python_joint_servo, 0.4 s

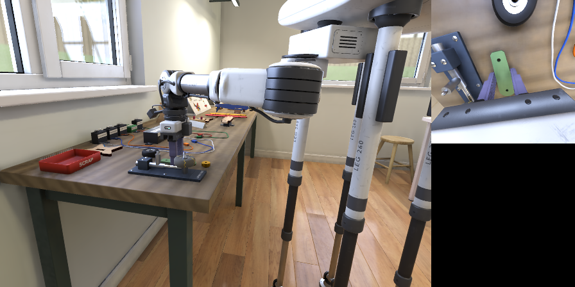R joints -60 93 88 127 86 91 -40, 618 -21 13, -1 1 -100, -45 -89 0, 32. Torso joints 513. Base. Camera 673 672 252, -23 -94 -26, -97 24 2
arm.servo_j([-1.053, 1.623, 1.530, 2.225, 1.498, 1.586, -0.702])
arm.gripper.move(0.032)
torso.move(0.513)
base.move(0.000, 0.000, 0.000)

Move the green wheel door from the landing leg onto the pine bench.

arm.servo_j([-1.054, 1.620, 1.534, 2.225, 1.502, 1.583, -0.700])
arm.gripper.move(0.047)
